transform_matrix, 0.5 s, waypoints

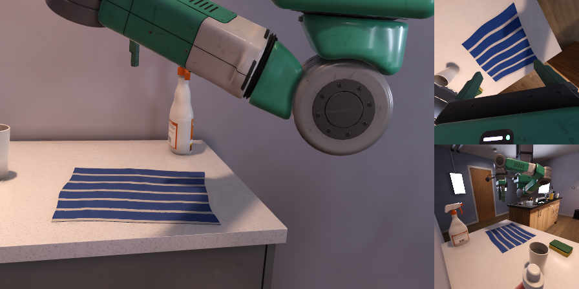R 330 336 1182, 0 0 -100, 0 -100 0, 110. Base. Camera -661 20 1306, 95 19 -27, 21 -97 7
matrix: 1.000 0.000 -0.001 0.330 0.000 -1.000 -0.001 0.336 -0.001 0.001 -1.000 1.182; gripper: 0.110
base: 0.000 0.000 0.000

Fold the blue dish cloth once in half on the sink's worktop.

matrix: 0.982 0.187 -0.001 0.307 0.187 -0.982 0.001 0.302 -0.001 -0.001 -1.000 1.131; gripper: 0.089
base: 0.000 0.000 0.001
